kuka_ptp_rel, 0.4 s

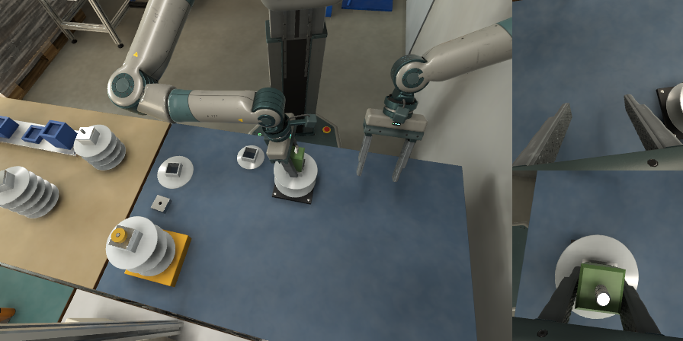R joints 60 33 -82 116 62 -78 6, 506 -53 129, 7 25 -97, 96 -26 0, 48. L joints 92 40 -122 127 -142 62 -88, 572 159 180, 48 -13 -87, -25 -97 0, 80. Torso joints 847. Camera 909 -105 875, -47 -8 -88, 2 100 -10

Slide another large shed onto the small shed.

R: PTP_REL {A1 -0.04, A2 0.01, A3 0.02, A4 0.06, A5 0.06, A6 0.04, A7 -0.01}
R: GRIP(79.1)
